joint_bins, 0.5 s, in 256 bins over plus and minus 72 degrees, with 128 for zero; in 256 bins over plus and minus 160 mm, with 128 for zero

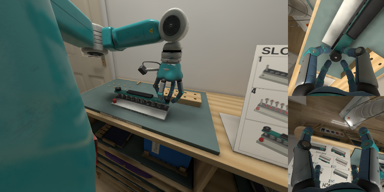R joints 127 60 -104 112 -54 76 155, 383 -168 317, 0 0 -100, 0 100 0, 126, tips 0 -73 123, 72 0 123, 0 72 123, -72 0 123. L joints 44 62 -45 123 -106 97 169, 376 282 93, 2 0 -100, -28 96 0, 38, tips 0 26 123, 26 0 123, 0 -26 123, -26 0 123. Torso joints 484. Base. Head 55 28. Camera 129 75 266, 51 72 -47, 82 -57 0

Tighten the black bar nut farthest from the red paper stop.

128 128 128 128 128 128 128 255 128 128 128 128 128 128 128 128 128 128 128 128 130 128 126 126 130 128 108 44 128 121 128 123 128 128 128 134 128 134 128 128 128 128 128 128 128 128
